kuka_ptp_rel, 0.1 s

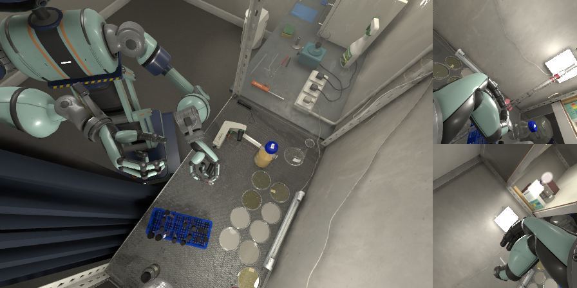R joints 113 -2 -93 82 -149 40 -17, 573 300 520, 16 97 -19, 99 -14 7, 40, tips 15 19 125, 24 74 125, 6 74 125, -10 41 66. L joints 23 38 4 121 21 -74 119, 618 378 316, 86 -46 -22, -39 -87 30, 0, tips 18 -36 106, 19 -56 107, 6 -45 64, -10 -42 58. Torso joints 410. Camera 751 368 945, -37 13 -92, 22 97 5

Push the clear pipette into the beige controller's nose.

R: PTP_REL {A1 0.05, A2 -0.02, A3 0.00, A4 -0.06, A5 0.09, A6 -0.03, A7 -0.05}
R: GRIP(39.8)
L: PTP_REL {A1 0.11, A2 -0.68, A3 0.64, A4 1.55, A5 -0.56, A6 1.82, A7 0.56}
L: GRIP(0.5)
